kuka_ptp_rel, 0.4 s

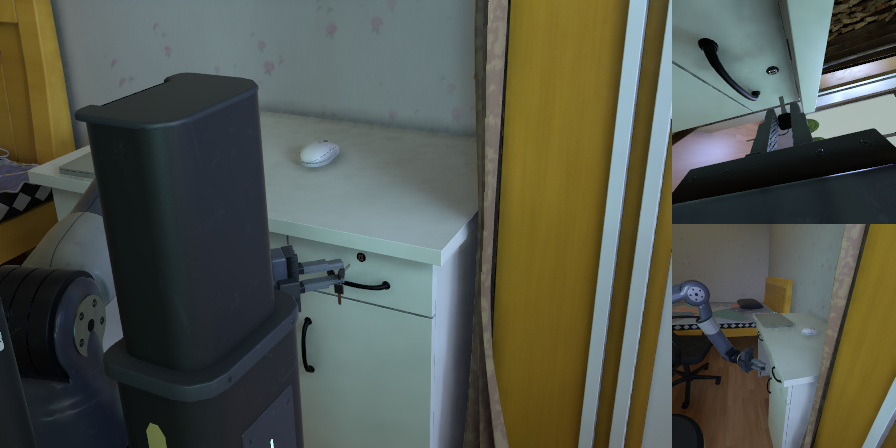R joints 73 80 75 64 -79 67, 35 -604 692, -71 -70 0, 1 -1 100, 19. Torso joints 366. Camera -570 472 1349, 44 -79 -42, -88 -47 -4

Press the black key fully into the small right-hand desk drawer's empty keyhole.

PTP_REL {A1 0.59, A2 0.76, A3 -3.18, A4 0.14, A5 1.86, A6 -1.46}
GRIP(0.3)
